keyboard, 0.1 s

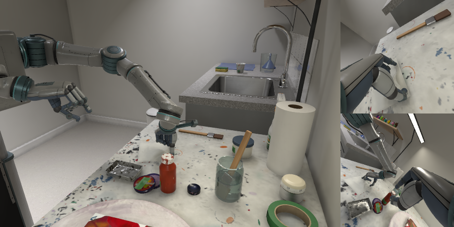R -252 225 585, 48 86 15, 82 -51 27, 9, tips 15 28 122, 15 67 123, 6 37 87, -9 32 78, -19 32 71. L -7 462 771, 0 100 -4, 15 -4 -99, 42, tips 15 -11 122, 21 -104 119, 6 -34 81, -8 -31 73, -17 -32 65. Camera 476, -1 37 93, 100 2 0

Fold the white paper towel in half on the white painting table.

L> z3 thumb -1 6 0
